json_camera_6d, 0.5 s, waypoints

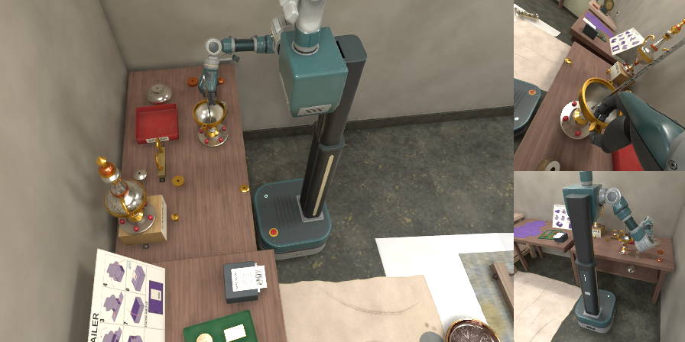R -190 -313 1681, -2 57 82, -20 80 -57, 23, tips 15 27 124, 24 66 126, 7 66 125, -10 43 56, -22 41 51. Base. Camera 2165, 0 -52 -86
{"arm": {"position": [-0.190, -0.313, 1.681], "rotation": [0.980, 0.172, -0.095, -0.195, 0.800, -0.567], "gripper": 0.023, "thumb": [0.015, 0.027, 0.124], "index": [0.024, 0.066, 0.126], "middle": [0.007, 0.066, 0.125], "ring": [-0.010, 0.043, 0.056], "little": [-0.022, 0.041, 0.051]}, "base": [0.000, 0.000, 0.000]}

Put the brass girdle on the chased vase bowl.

{"arm": {"position": [-0.190, -0.314, 1.681], "rotation": [0.979, 0.176, -0.105, -0.205, 0.801, -0.563], "gripper": 0.028, "thumb": [0.015, 0.025, 0.124], "index": [0.024, 0.068, 0.126], "middle": [0.007, 0.069, 0.126], "ring": [-0.010, 0.042, 0.056], "little": [-0.022, 0.041, 0.051]}, "base": [0.000, 0.000, 0.000]}
